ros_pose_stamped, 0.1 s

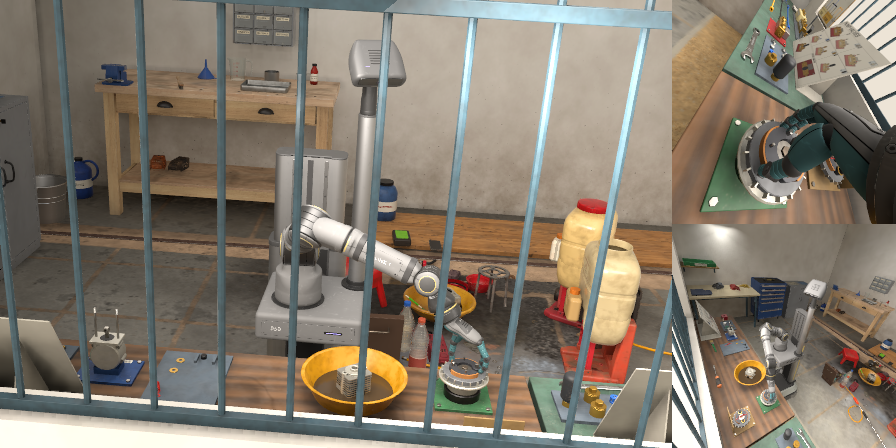R 400 444 886, -2 1 -100, 41 91 0, 60, tips 14 4 105, 18 75 106, 3 79 106. Base. Camera 1966 224 1796, -93 -6 -35, -9 99 5
pose: {position: {x: 0.4000, y: 0.4438, z: 0.8861}, orientation: {x: -0.212, y: -0.977, z: -0.003, w: 0.009}}
gripper: {position: 0.0601}
thumb: {thumb_x: 0.0136, thumb_y: 0.0043, thumb_z: 0.1050}
index: {index_x: 0.0177, index_y: 0.0746, index_z: 0.1060}
middle: {middle_x: 0.0031, middle_y: 0.0794, middle_z: 0.1056}
base: {forward: 0.0000, left: 0.0000, turn_left: 0.000}

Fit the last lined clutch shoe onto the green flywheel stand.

pose: {position: {x: 0.4002, y: 0.4436, z: 0.8863}, orientation: {x: -0.212, y: -0.977, z: -0.003, w: 0.009}}
gripper: {position: 0.0671}
thumb: {thumb_x: 0.0134, thumb_y: 0.0000, thumb_z: 0.1049}
index: {index_x: 0.0181, index_y: 0.0782, index_z: 0.1060}
middle: {middle_x: 0.0032, middle_y: 0.0831, middle_z: 0.1056}
base: {forward: 0.0002, left: 0.0002, turn_left: 0.000}
